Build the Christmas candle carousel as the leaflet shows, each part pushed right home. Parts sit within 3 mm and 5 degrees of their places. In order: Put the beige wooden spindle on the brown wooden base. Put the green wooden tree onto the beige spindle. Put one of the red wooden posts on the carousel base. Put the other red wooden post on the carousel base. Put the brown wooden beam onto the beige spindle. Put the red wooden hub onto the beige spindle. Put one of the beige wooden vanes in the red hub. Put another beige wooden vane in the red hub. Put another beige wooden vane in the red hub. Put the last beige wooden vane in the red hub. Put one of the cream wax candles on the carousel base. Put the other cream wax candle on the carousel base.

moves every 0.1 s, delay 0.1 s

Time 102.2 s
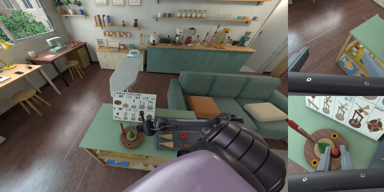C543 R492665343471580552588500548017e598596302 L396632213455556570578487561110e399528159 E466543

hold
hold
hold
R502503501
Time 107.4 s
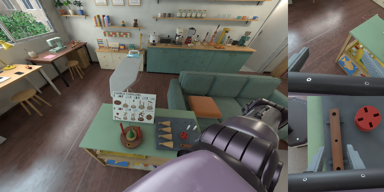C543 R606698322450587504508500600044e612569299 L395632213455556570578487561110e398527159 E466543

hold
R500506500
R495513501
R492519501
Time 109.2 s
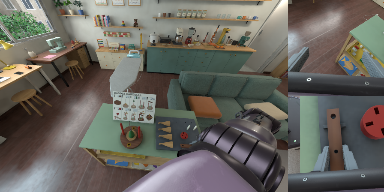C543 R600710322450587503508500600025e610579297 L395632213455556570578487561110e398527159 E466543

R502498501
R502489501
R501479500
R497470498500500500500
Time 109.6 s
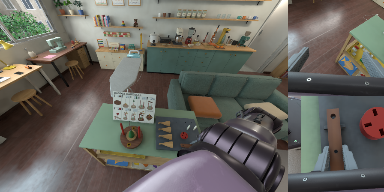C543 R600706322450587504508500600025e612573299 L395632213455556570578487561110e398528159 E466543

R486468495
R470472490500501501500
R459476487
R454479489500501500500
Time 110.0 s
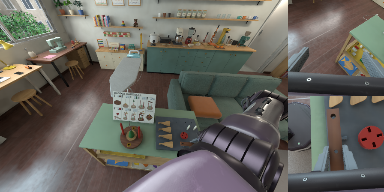C543 R590693319450587504509500600025e611557305 L395632213455556570578487561110e398528159 E466543

R453481493500501500500
R452481498500501501500
R453481501499501501500
R453481503499502501500
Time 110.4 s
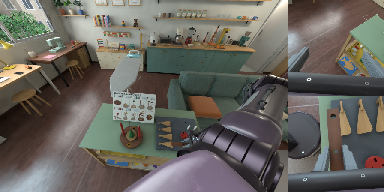C543 R569683317451587505510500599025e608547309 L395632213455556570578487561110e398528159 E466543

R453480505
R453480506
R453481507500501500500
R454481508500502500500
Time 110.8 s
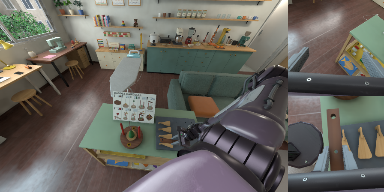C543 R547674319450587506512500599025e607542310 L395632213455556570578487561110e398528159 E466543

R454481508
R454481508500501501500
R455481509
R455481510500502500500
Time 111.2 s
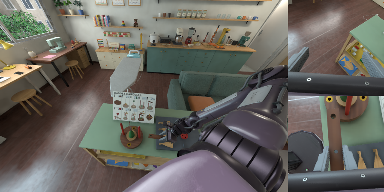C543 R526666323450587507514500599025e608546309 L395632213455556570578487561110e398528159 E466543

R456481511
R457480512500501500500
R457481514500501500500
R456482516500502500500
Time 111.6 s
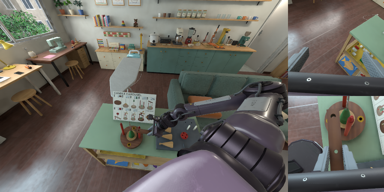C543 R505656329451587508516500599025e608566308 L395632213455556570578487561110e398528159 E466543

R457483519
R458483523500501500500
R461485523500501500500
R466489522
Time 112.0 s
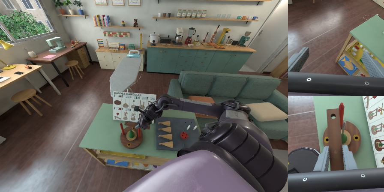C543 R484648338451587509518500598025e593588313 L395632213455556570578487561110e398527159 E466543

R476499517
R489512509
R499516502
R503509500500501501500
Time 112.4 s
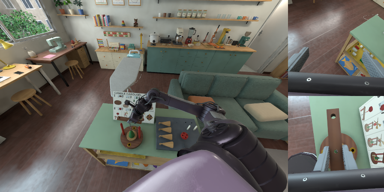C543 R475649344451587509518500598025e585593316 L396632213455556570578487561110e399528158 E466543

hold
hold
hold
R502504500
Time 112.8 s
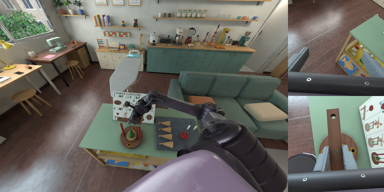C543 R475650344451587509519500598025e584593316 L396632213455556570578487561110e399528159 E466543

R502506500
R503508500
R503509500
R503507500
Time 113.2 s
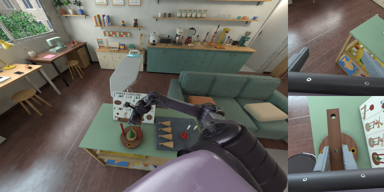C543 R475653344451587509519500598025e584594315 L396632213455556570578487561110e399528159 E466543

hold
hold
hold
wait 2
R503499500
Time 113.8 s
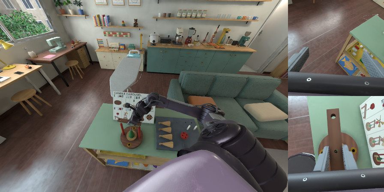C543 R475654344451587509519500598025e584594315 L396632213455556570578487561110e399528159 E466543

hold
hold
hold
R502509499
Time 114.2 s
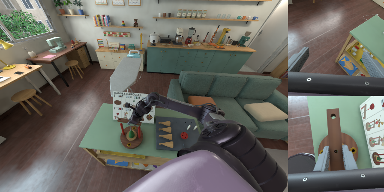C543 R475653344451587509519500598025e585594315 L396632213455556570578487561110e399528159 E466543

R502517499
R503520499
R503519499
R503515499
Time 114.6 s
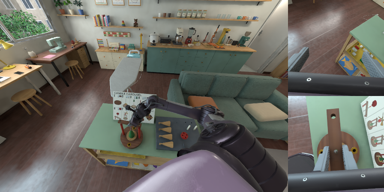C543 R475661344451587509519500598025e584596313 L396632213455556570578487561110e399528159 E466543

R502511500
R502511500
R502512499
R503511500
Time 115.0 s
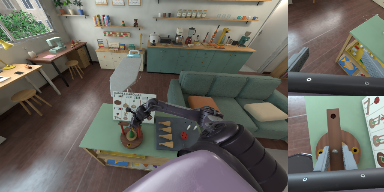C543 R475666344451587509519500598025e584598313 L396632213455556570578487561110e399528159 E466543

R503508500
hold
hold
hold
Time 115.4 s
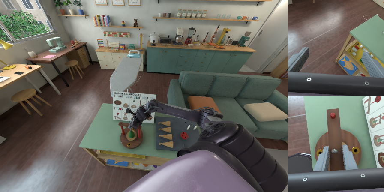C543 R475667344451587509519500598025e584598313 L395632213455556570578487561110e399528159 E466543

R503503500500500500540
R503503500500500500540
R503503500500500500540
R503503500500500500540
R503503499500501500540
R502502499500501500540
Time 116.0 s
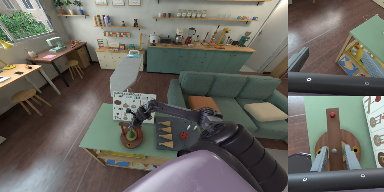C543 R475668344451587509519500598048e584598312 L395632213455556570578487561110e399528159 E466543

R502501500500500500528
R502500500
hold
hold
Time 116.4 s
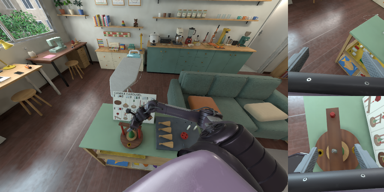C543 R475668344451587509519500598076e584598312 L396632213455556570578487561110e399528159 E466543

R503499500
R508490499
R516480497e500498502
R526474497500503500500
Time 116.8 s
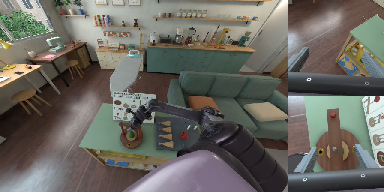C543 R478663343451587509519500598076e587596312 L396632213455556570578487561110e399528159 E466543

R533474497500507500500
R538484498500513501500
R540497499500517501500
R541505500500518501500
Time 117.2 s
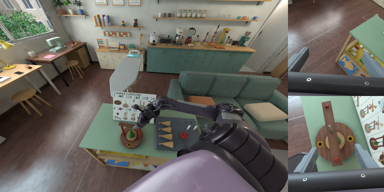C543 R492655343453587518536500593076e600583309 L395632213455556570578487561110e398528159 E466543

R540508500500518500500
R541511499500518500500
R541512500501519501500
R541513499501519501500
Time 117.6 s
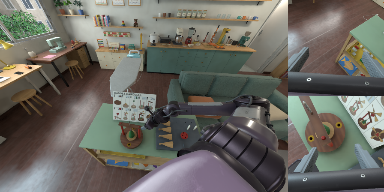C543 R508659343459586530560500580076e609567307 L395632213455556570578487561110e398528159 E466543

R541513499500518500500
R541514499500518500500
R540515499501518501500
R540516498501518501500
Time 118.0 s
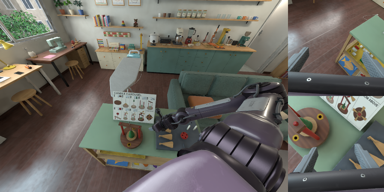C543 R525664343469586541580500561076e609555308 L395632213455556570578487561110e398528159 E466543

R540516498501518500500
R540516497500518500500
R539516497500518500500
R540517497501518500500
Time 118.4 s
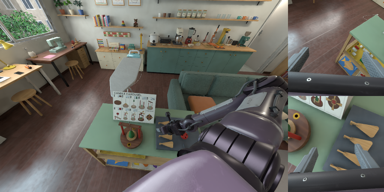C543 R541671342481586548593500537076e609552309 L395632213455556570578487561110e398528159 E466543

R540518497501518500500
R540518497500518500500
R540518497500518500500
R540519497501518500500
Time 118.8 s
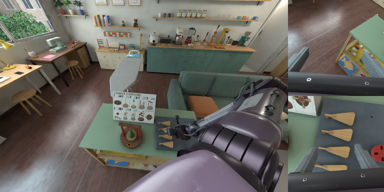C543 R558678341495585552600500510076e609554308 L395632213455556570578487561110e398527159 E466543

R539520497501518500500
R539521496500517500500
R539523496500517500500
R539526496500518500500
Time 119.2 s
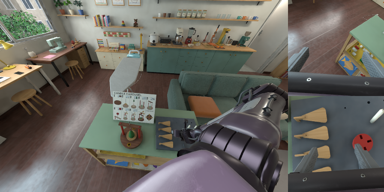C543 R575687340509585552599500483076e611559305 L395632213455556570578487561110e398527159 E466543

R538527496501518500500
R532523497501515500500
R525518497500511500500
R514511498500506500500
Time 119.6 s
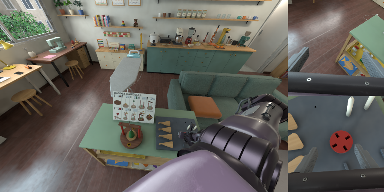C543 R588696339520585549592500461076e612567301 L395632213455556570578487561110e398527159 E466543

R505505499
R502501500
hold
R502503500
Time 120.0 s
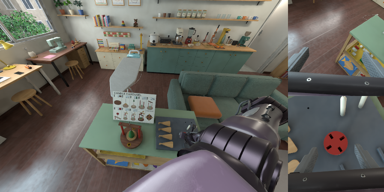C543 R589697339521584549592500460076e612568301 L395632213455556570578487561110e398527159 E466543

R503509504
R505516508
R506520510
R506520510
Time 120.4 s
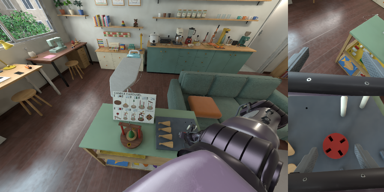C543 R591702342521585549592500460076e612573299 L395632213455556570578487561110e398527159 E466543

R505519510
R505517508
R504511505
hold
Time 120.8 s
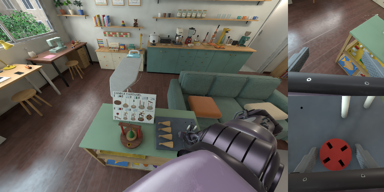C543 R592709345521585549592500460076e611580296 L395632213455556570578487561110e398527159 E466543

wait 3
R501502500
hold
R501502500
R501502500
hold
hold
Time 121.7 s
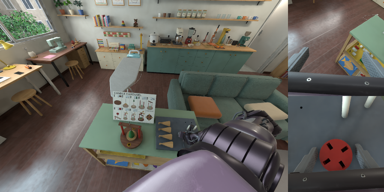C543 R592709346521584549592500460076e611580296 L395632213455556570578487561110e398527159 E466543

R501502500500500500460
R501502500500500500460
R502502499500500500460
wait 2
R501501500500500500460
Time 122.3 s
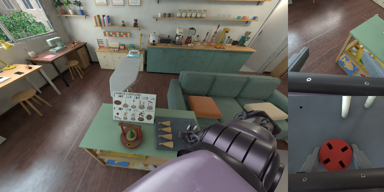C543 R592709346521584549592500460057e611580296 L395632213455556570578487561110e398527159 E466543

R501501500500500500490
R501501500500500500490
R501500500500500500490
R501493500
R501484500
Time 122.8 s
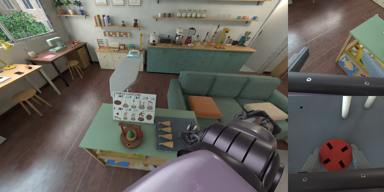C543 R592708346522584549592500460057e611579297 L395632213455556570578487561110e398527159 E466543

R499473500
R495466499500498500500
R481464500500493500500
R468465501500490500500
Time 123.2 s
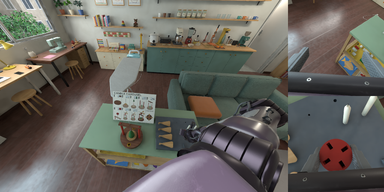C543 R589695346520584550593500463057e611564303 L395632213455556570578487561110e398528159 E466543

R461468501500488500500
R458470501500487501500
R456473501500486501500
R455475500500485500500
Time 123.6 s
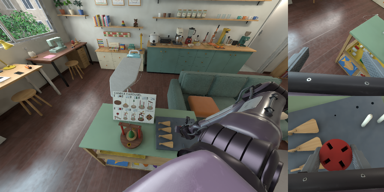C543 R571680346510584553598500481057e609553308 L395632213455556570578487561110e398528159 E466543

R455476499500485500500
R455476500500485500500
R454477500500485500500
R454479499499485500500
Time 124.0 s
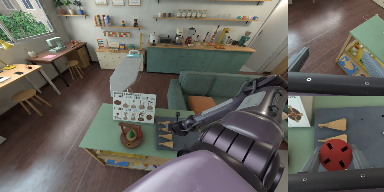C543 R550669347499585553600499504057e609551309 L395632213455556570578487561110e398528159 E466543

R454479499500485501500
R455479499500485501500
R455480499500485500500
R455480500500485500500
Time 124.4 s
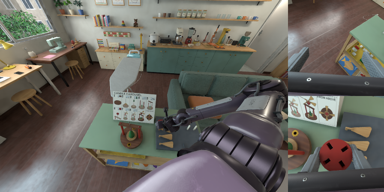C543 R528659346486585551596499527057e609560307 L395632213455556570578487561110e398528159 E466543

R455480500500485501500
R454481500500485501500
R452482500500485500500
R451484499500484500500
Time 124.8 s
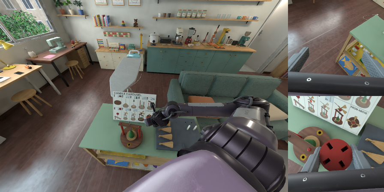C543 R506649347474585547588500548057e603582307 L395632213455556570578487561110e398527159 E466543

R450486499500484500500
R451489499500484500500
R455493498500485501500
R462500498499487501500e450525510
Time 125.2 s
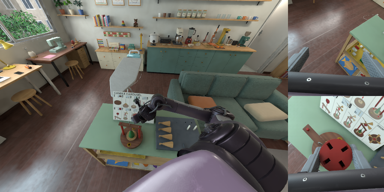C543 R482642346464585539573499568057e585597312 L395632213455556570578487561110e399527159 E466543

R478511499500492500500
R493518499
R502514500500500501500
hold
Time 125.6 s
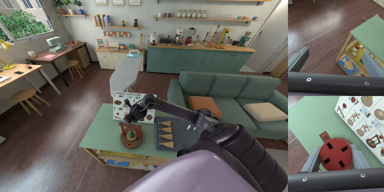C543 R473647346460585535566499575057e581601312 L396632213455556570578487561110e399528159 E466543

hold
hold
R502504500
R503506500
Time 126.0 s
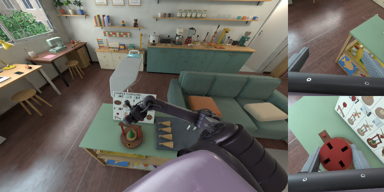C543 R473647346460585535566500575057e581601312 L396632213455556570578487561110e399528159 E466543

R504508500
R504509500
R503512500
R503514500
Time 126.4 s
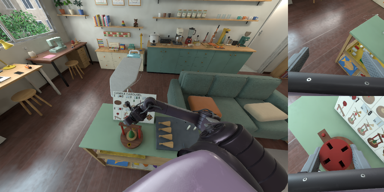C543 R473651346460585535566500575057e582601311 L396632213455556570578487561110e399528159 E466543

R503512500
R502508500
R502504500
hold
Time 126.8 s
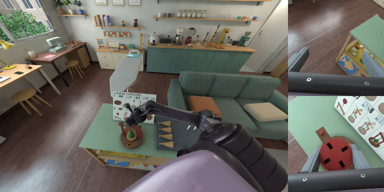C543 R473654346460584535566500575057e583601311 L396632213455556570578487561110e399528159 E466543

hold
hold
R503504500500500500515
hold
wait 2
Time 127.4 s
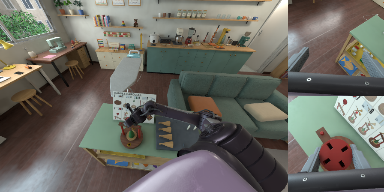C543 R473654346459584536566500575057e583601311 L396632213455556570578487561110e399528159 E466543

hold
hold
R505495498500500500500
R511484493
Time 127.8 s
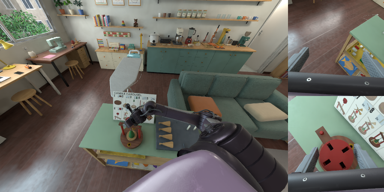C543 R473655346460585535566500575072e583601310 L396632213455556570578487561110e399528159 E466543

R520476492500499500500
R531475494500497500500
R540488503499494500500
R546507515499491499500
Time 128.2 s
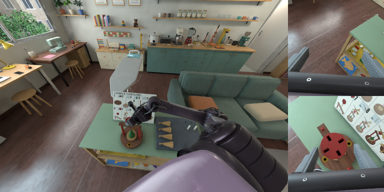C543 R482644343458584534563500578072e594591311 L396632213455556570578487561110e399528159 E466543

R548521522499489499500
R546527522499489500500
R544530521500489500500
R543531520500489500500
